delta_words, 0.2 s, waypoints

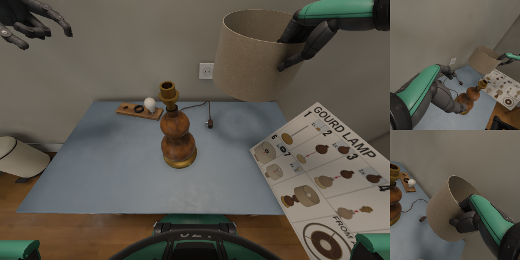R 193 143 294, -11 96 25, -38 -27 88, 0, tips 16 40 124, 20 55 125, 3 50 125, -12 49 121, -27 58 109. L -320 99 328, 74 57 -35, -42 0 -91, 75, tips 15 -2 124, 24 -91 125, 7 -92 125, -10 -40 66, -21 -39 60. Base. Head 0 45. Camera 551, 0 80 60, 100 0 0

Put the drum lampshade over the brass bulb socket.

R left 17 up 28 near 20 ccw 10 open 1t501537479i500478490m502489494r501497499l500500500 L right 0 open 1t500500500i500500500m500500500r500500500l500500500 B500500500
